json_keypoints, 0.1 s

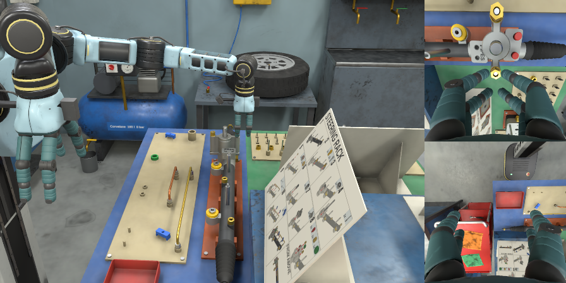R 309 -362 411, 0 0 -100, 0 100 0, 112, tips 19 -66 131, 19 66 131, -19 66 131, -19 -66 131. L 622 308 151, 0 0 -100, -1 100 0, 19, tips 18 17 131, 19 -17 131, -19 -12 129, -19 12 129. Base. Camera 594 -893 757, -5 88 -47, 100 6 0
{"right": {"points": [308.9, -361.9, 530.9, 308.6, -427.6, 410.8, 308.7, -295.9, 411.0], "thumb": [18.6, -65.8, 131.2], "index": [18.6, 65.7, 131.2], "middle": [-18.6, 65.7, 131.2], "ring": [-18.6, -65.7, 131.2]}, "left": {"points": [622.2, 308.7, 270.9, 621.5, 327.6, 150.8, 621.9, 289.0, 150.9], "thumb": [18.1, 17.4, 130.6], "index": [18.6, -17.3, 131.0], "middle": [-18.6, -11.7, 129.2], "ring": [-18.6, 12.5, 129.2]}, "base": [0.0, 0.0, 0.000]}

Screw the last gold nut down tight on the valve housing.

{"right": {"points": [308.3, -361.8, 531.0, 308.2, -427.5, 411.0, 308.2, -295.8, 411.1]}, "left": {"points": [617.3, 320.7, 271.2, 604.3, 335.8, 151.2, 630.2, 305.7, 151.2], "thumb": [19.1, 17.7, 130.7], "index": [18.6, -17.8, 131.0], "middle": [-18.6, -17.0, 130.5], "ring": [-18.6, 17.1, 130.6]}}
